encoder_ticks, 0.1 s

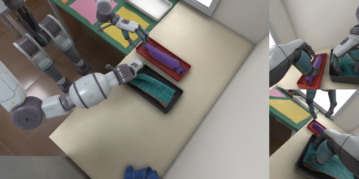R joints 47 16 -70 93 61 -60 -30, 484 203 29, -1 1 -100, -4 100 1, 44, tips 21 25 153, 30 91 155, 6 89 154. L joints -26 55 -17 136 -43 -59 104, 418 328 134, 59 0 -81, -73 -41 -54, 44, tips 22 -26 153, 30 -90 155, 6 -91 154. Torso joints 569. Base. Camera 784 -165 1047, -21 27 -94, 78 63 0
2581,2231,1249,3106,2744,1367,1705,44,21,25,153,30,91,155,6,89,154,1754,2671,1853,3595,1559,1371,3233,44,22,-26,153,30,-90,155,6,-91,154,569,0,0,2048

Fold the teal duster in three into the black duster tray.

2581,2232,1250,3104,2745,1368,1702,55,22,18,153,30,98,155,6,93,154,1754,2671,1853,3596,1559,1371,3233,44,22,-26,153,30,-90,155,6,-91,154,569,0,0,2048
